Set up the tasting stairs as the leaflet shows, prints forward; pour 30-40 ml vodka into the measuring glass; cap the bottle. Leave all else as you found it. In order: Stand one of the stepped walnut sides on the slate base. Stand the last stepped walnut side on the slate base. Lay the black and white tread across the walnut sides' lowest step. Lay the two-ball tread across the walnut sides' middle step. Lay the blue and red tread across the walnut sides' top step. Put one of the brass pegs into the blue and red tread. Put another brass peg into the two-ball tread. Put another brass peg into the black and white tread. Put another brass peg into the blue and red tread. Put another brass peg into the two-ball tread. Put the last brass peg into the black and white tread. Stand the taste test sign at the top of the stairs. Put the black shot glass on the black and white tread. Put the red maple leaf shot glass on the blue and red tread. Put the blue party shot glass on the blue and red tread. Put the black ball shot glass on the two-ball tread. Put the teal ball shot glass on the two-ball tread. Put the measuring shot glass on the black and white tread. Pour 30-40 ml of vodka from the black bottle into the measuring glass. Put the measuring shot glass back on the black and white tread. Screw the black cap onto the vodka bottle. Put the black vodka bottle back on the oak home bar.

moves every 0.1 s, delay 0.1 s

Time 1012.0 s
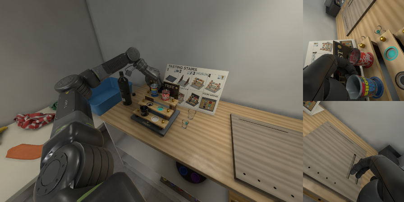C537 R622571241504600508550491586062t514509624i524585626m506585625r490540566l479539560e608550141 L501579393511594532406499533042t516482624i524425625m506425625r490457556l478458551e420550337 E546534

L502505500
L501505499
L500504499
L500503499
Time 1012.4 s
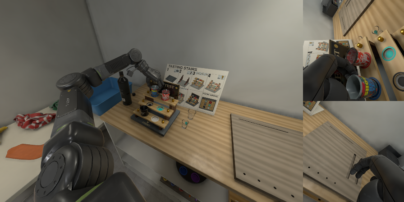C537 R621571241504600508550491586062t514509624i524585626m506585625r490540566l479539560e608550141 L501581392508595529406498534042t516482624i524425625m506425625r490457556l478458551e422549338 E546534

L500503499
L500502500
L500501500t500486498
hold
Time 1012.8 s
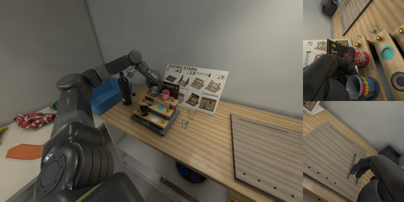C537 R621571241504600508550491586062t514509624i524585626m506585625r490540566l479539560e608550141 L501583392508595530406498534042t516482624i524425625m506425625r490457556l478458551e421549338 E546534

hold
hold
hold
L501499499
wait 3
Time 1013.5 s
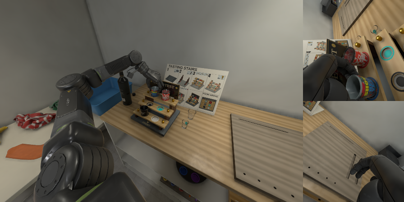C537 R621571241504600508550491586062t514509624i524585626m506585625r490540566l479539560e608550141 L502583392508595530406498534042t515482624i524426625m506426625r490457556l478458551e421549338 E546534

Lt500493499i500504499m500503499
Lt500500499i500501500m500501500
Lt500501500i500499500m500499500
Lt500501500i500498500m500498500
Lt500501500i500497500m500497500
Lt500502500i500497500m500497500
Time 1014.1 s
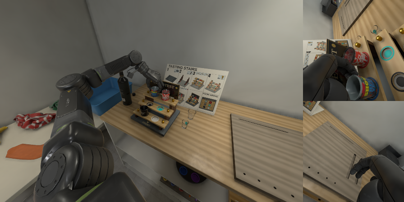C537 R621571241504600508550491586062t514509624i524585626m506585625r490540566l479539560e608550141 L502583392509595530406498534046t515485624i524424625m506424625r490457556l478458551e421549338 E546534

Lt500507500i500492500m500492500r500502503l500501503
Lr500503504
Li500494500m500494500r500502507l501502506
Ll501501503
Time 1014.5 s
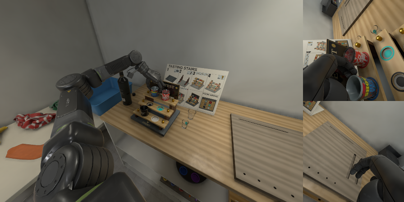C537 R621571241504600508550491586062t514509624i524585626m506585625r490540566l479539560e608550141 L502583392509595530406498534059t515491624i524416625m506416625r490459559l478459553e421549338 E546534

Lr500501503
Lr500500502l500500502
Lr500500502
Lr500500502
L501497500r500500502l500500502
L501494500
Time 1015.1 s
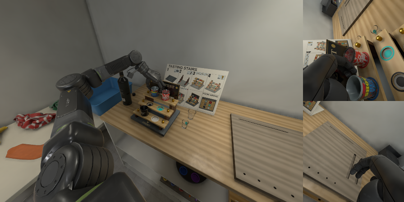C537 R621571241504600508550491586062t514509624i524585626m506585625r490540566l479539560e608550141 L502583392508595530406498534062t515492624i524415625m506415625r490460565l478460558e421549338 E546534

L501485499
L500475499l501500501
L500463500500499500500
L500452502500497500500
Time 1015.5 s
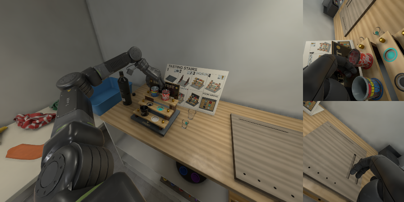C537 R621571241504600508550491586062t514509624i524585626m506585625r490540566l479539560e608550141 L502578392509595529406498534062t515492624i524415625m506415625r490460566l478460559e422548338 E546534

L499450508498491499500
L497458517495482497500
L495470523493475495500e508485501
L494481526493471495500
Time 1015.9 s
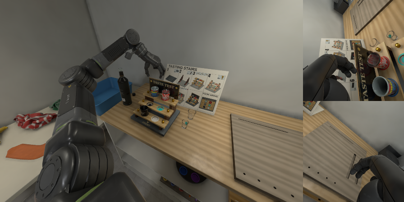C537 R621571241504600508550491586062t514509624i524585626m506585625r490540566l479539560e608550142 L501559396507596527402501521062t515492624i524415625m506415625r490460566l479460560e427542340 E546534

L493490527493471495500
L494496527493471495500
L494498526493472495500
L494499526493472495500
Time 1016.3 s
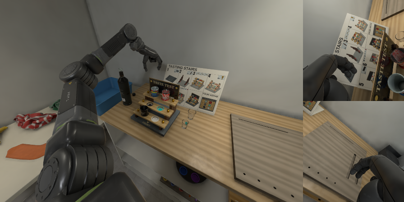C537 R622571241504600508550491586062t514509624i524585626m506585625r490540566l479539560e608550141 L498554407505598519403508479062t515492624i524415625m506415625r490460566l479460560e429539340 E546534

L494500526494472495500
L494502526494471495500
L494504526493471495500e509492501
L493509527493471495500
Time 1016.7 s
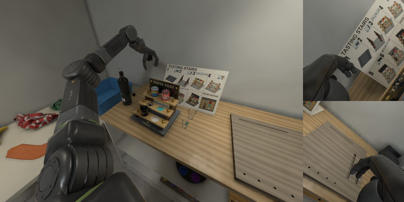C537 R621571241504600508550491586062t514509624i524585626m506585625r490540566l479539560e608550141 L495555417506599511420511441062t515492624i524415625m506415625r490460566l479460560e432538341 E546534

L493516526494472495500
L493527527493473495500
L494538525494476496500
L495546521496481497500
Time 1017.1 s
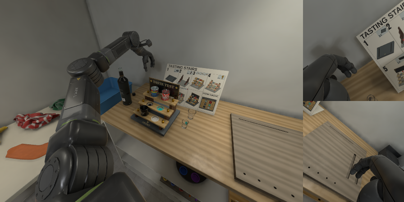C537 R621570241504600508550491586062t514509624i524585626m506585625r490540566l479539560e608550141 L492562428511599503451508413062t515492624i524415625m506415625r490460566l479460560e437537342 E546534

L495551518497485498500
L495553516497486498500e507514505
L496553515497487498500e510514505
L496552516497487497500e515517507
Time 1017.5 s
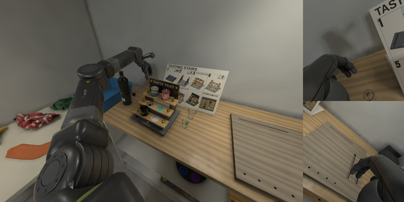C537 R621570241504600508550491586062t514509624i524585626m506585625r490540566l479539560e608550141 L490583437514599500474504403062t515492624i524415625m506415625r490460566l479460560e440543344 E546534

L496550514497488498500e517517507
L497544510498491499500
L499530505500495499500
L500514502
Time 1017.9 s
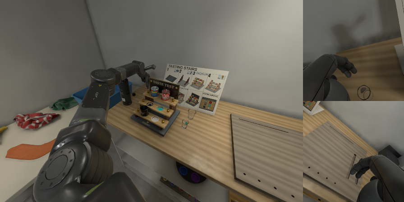C537 R621571241504600508550491586062t514509624i524585626m506585625r490540566l479539560e608550141 L488604442517599498490500400062t515492624i524415625m506415625r490460566l479460560e446550347 E546534

hold
hold
hold
hold
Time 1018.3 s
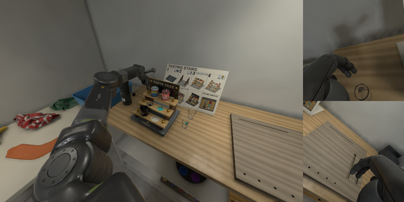C537 R621571241504600508550491586062t514509624i524585626m506585625r490540566l479539560e608550141 L489608443518598499492500400062t515492624i524415625m506415625r490460566l479460560e447552348 E546534

L499508499t500497500i500503500m500503500
L499517498t500495500i500505500m500505500
L499519498t500495500i500505500
L499514499t500499500i499500500m500501500
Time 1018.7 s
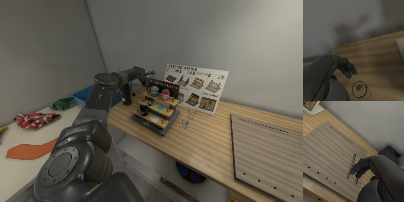C537 R621571241504600508550491586062t514509624i524585626m506585625r490540566l479539560e608550141 L488612443517598499492500400055t515489624i524418625m506418625r490460566l479460560e447553348 E546534

L500511499t500495500i500502500m500502500r500500499l500500499
L500509499t500499500r501500500l500501500
L500505499t500497500i500502500r500500499
Lt500492499i500505499m500505499r500500498l500500499
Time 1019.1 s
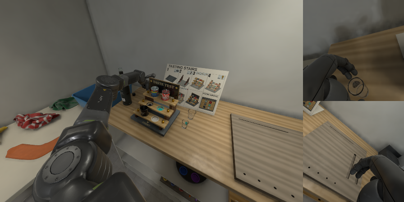C537 R621571241504600508550491586062t514509624i524585626m506585625r490540566l479539560e608550141 L488618443517598499492500400050t515486624i524421625m506420625r490460566l479461559e447556348 E546534

Lt500499500i500501500m500501500r499500500l501500500
Lt500501500r500500501l500500501
Ll500500501
Li500499500
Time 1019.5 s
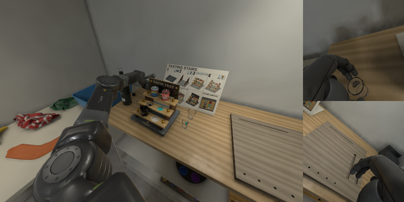C537 R621571241504600508550491586062t514509624i524585626m506585625r490540566l479539560e608550141 L488618443517598499492500400047t515484624i524422625m506422625r490460566l479461560e447556348 E546534

Lt500495500i500505500m500505500
Lt500495500
Lt500495500i500505500
Lt500496500i500505500m501505500
Lt500496500i500505500m501505500
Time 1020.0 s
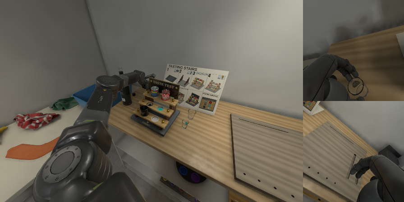C537 R621571241504600508550491586062t514509624i524585626m506585625r490540566l479539560e608550141 L488618443517598499492500400039t515480624i524427625m506427625r490460566l478461560e447556348 E546534

Li500505500m500505500
Lt500496500i500505500m500505500
Lt500501500i500499500m500505500
Lt500496499i499502499m500501499
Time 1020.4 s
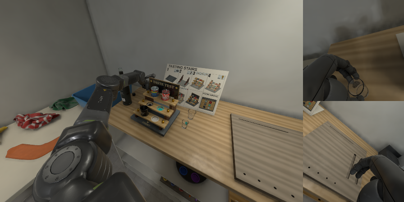C537 R621571241504600508550491586062t514509624i524585626m506585625r490540566l479539560e608550141 L488618443517598499492500400031t515478625i524431626m506432626r490460566l478461560e447556348 E546534

Lt501490498i499504499m500503498r500500498l500500498
Lt501485497i499507499m499504498r500500497l501500497
Lt501489498i500505499m500504499
L500493499i499506499m500505499r500500497l501499497
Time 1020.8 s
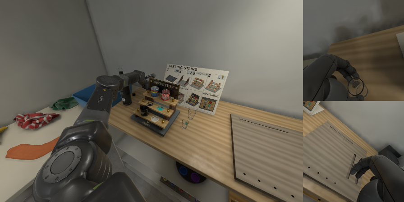C537 R621571241504600508550491586062t514509624i524585626m506585625r490540566l479539560e608550141 L488618443517598499492500400030t515477624i524431625m506432625r490460564l478461558e447556348 E546534

L500484499r500500497
L500472499l501500498
L501462499t501489498r500500497l500500498
L501453499l500500498
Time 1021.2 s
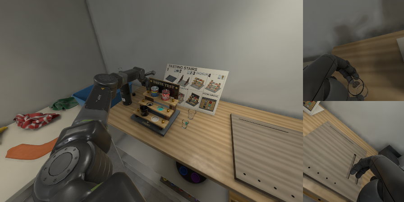C537 R621571241504600508550491586062t514509624i524585626m506585625r490540566l479539560e608550141 L488610443517598499492500400030t515477624i523431626m506432625r490460561l479460555e446554347 E546534

L500447499i500507498r500499497l500500498e503478498
L500443499l500499498e506476499
L500441499t501488497m500506498r500499498e510476499
L500442498
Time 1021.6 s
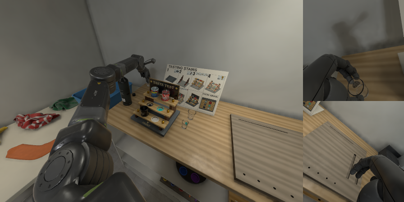C537 R622571241504600508550491586062t514509624i524585626m506585625r490540566l479539560e608550141 L488589443518598499492500400029t515477624i524432625m507432625r490459558l479460552e447546347 E546534

L500442499t501487497r499499499l500499499
L501443497t501486497
L503443494
L506451487m499506498r500499499
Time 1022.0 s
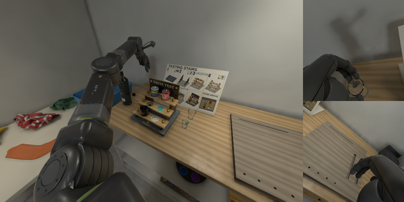C537 R621571241504600508550491586062t514509624i524585626m506585625r490540566l479539560e608550141 L488565442518598499492500400029t515476624i524432625m507432625r490458557l478458551e454537346 E546534

L510465479i498507498
L511476473e472484492
L513483465
L517491457
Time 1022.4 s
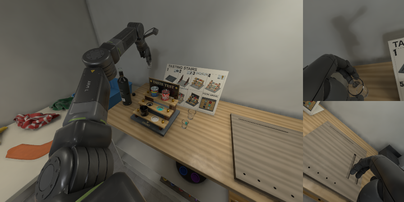C537 R621571241504600508550491586062t514509624i524585626m506585625r490540566l479539560e608550141 L492551434517599499492501400029t515476624i524432625m506433625r490458556l478458551e451529343 E546534

L521497451499500500500
L524499449
L524499448e480498492
L525499448e485497493
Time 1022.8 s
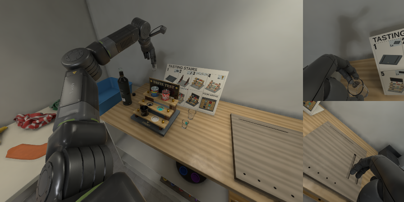C537 R621571241504600508550491586062t514509624i524585626m506585625r490540566l479539560e608550141 L502550414517599499492500400029t515476624i523432625m506433625r490458556l478458551e437528339 E546534

L524499448e490496494
L524499448
L524499448
L525499448
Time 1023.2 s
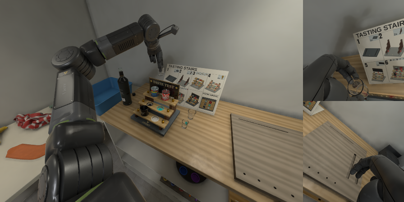C537 R621571241504600508550491586062t514509624i524585626m506585625r490540566l479539560e608550142 L511550393517599499492501400029t515476624i523432625m506433625r490458556l478458551e432527337 E546534

L524499448e506488497
L524500448e509485496
L524500449e512484496
L524504449e515484497
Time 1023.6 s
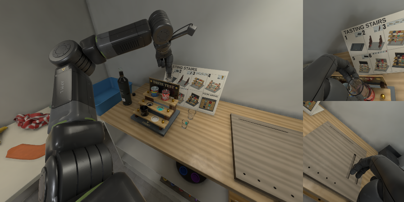C537 R621571241504600508550491586062t514509624i524585626m506585625r490540566l479539560e608550142 L521550371517599499492501400029t515476624i523432625m506433625r490458556l478458551e434522336 E546534

L523510451e517485498
L521519453e518488499
L519529459e519493501
L517537464e521496503
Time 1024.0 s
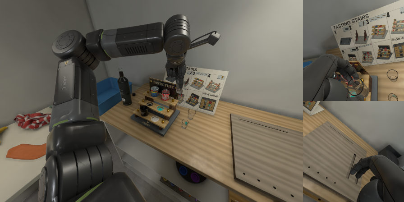C537 R621571241504600508550491586062t514509624i524585626m506585625r490540566l479539560e608550142 L531556351517599499492501400029t515476624i523432625m506433625r490458556l478458551e441516335 E546534

L515542468e523498504
L514545470e526499505
L513545471e531500505
L513545470e536501504
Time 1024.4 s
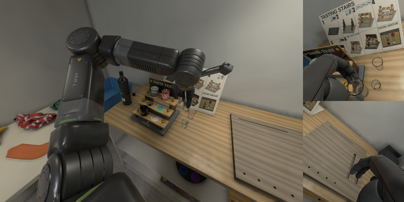C537 R621570241504600508550491586062t514509624i524585626m506585625r490540566l479539560e608550142 L536571339517599499492500400029t515476624i523432625m506433625r490458556l478458551e451515336 E546534

L513545471e540503503
L513545471e545506502
L514545470e549509501
L513545470t500486497r500499500e552513499
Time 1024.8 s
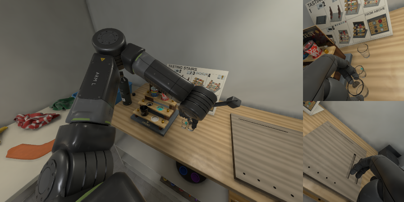C537 R621571241504600508550491586062t514509624i524585626m506585625r490540566l479539560e608550142 L543593325517599499492500400029t515476624i523432625m506433625r490458556l478458551e467516338 E546534

L511543474e548517498
L508539481e539522500
L504528489e524523503
L501513496
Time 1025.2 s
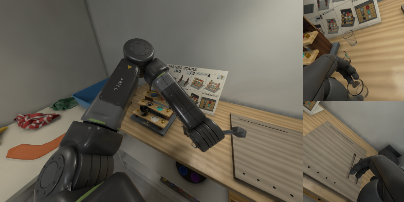C537 R621571241504600508550491586062t514509624i524585626m506585625r490540566l479539560e608550142 L547611315517599499492500400029t514476624i523432625m506432625r490457556l478458551e487523338 E546534

L499502500
hold
hold
hold
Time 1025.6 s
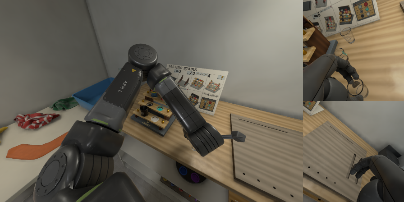C537 R621571241504600508550491586062t514509624i524585626m506585625r490540566l479539560e608550142 L548613315517599499492500400029t514476624i523432625m506432625r490457556l478458551e490527338 E546534

hold
L498499502
hold
hold
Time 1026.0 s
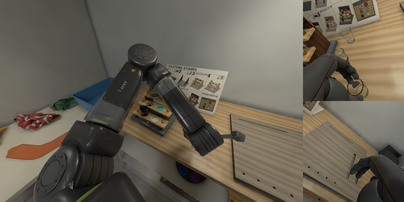C537 R621571241504600508550491586062t514509624i524585626m506585625r490540566l479539560e608550142 L548613315517599499492500400029t514476624i523432625m506432625r490457556l478458551e489527339 E546534

hold
hold
L499503501
L499507502e500512505
L499508501e501517506
